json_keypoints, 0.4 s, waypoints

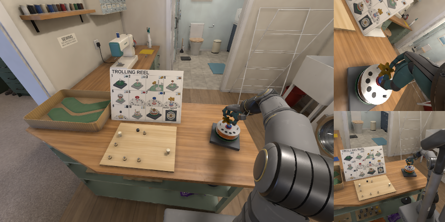R 506 -85 122, 0 1 -100, 91 41 0, 12, tips 14 22 91, 15 55 92, 6 38 53. Base. Camera 24 166 566, 76 7 -64, 9 -100 0
{"arm": {"points": [505.6, -86.4, 241.5, 490.8, -91.9, 121.5, 520.3, -78.8, 121.6], "thumb": [14.4, 21.6, 90.9], "index": [14.8, 55.3, 92.0], "middle": [5.7, 37.9, 53.2]}, "base": [0.0, 0.0, 0.000]}

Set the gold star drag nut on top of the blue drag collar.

{"arm": {"points": [508.9, -108.3, 235.7, 499.9, -111.4, 115.7, 518.3, -103.5, 115.7], "thumb": [14.5, 30.0, 87.3], "index": [16.4, 45.3, 87.0], "middle": [5.7, 37.2, 53.8]}, "base": [0.1, 0.0, -0.001]}
